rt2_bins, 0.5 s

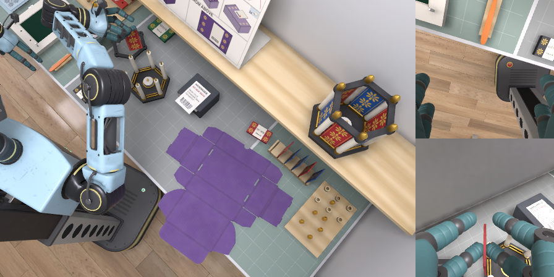R 556 -4 281, 57 -58 -59, -71 -70 0, 16, tips 19 -16 131, 19 16 131, -19 7 129, -19 -8 129. L 326 323 189, 0 0 -100, 0 -100 0, 112, tips 19 66 131, 19 -66 131, -19 -66 131, -19 66 131. Base. Camera 121 -524 1154, 25 13 -96, 47 -88 0

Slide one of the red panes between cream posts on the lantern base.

0 127 123 78 127 126 130 219 128 128 128 128 128 128 128 128 128 128 128 128 128 128 128 128 128 128 0 128 128 128 128 128 128 128 128 128 128 128 128 128 128 128
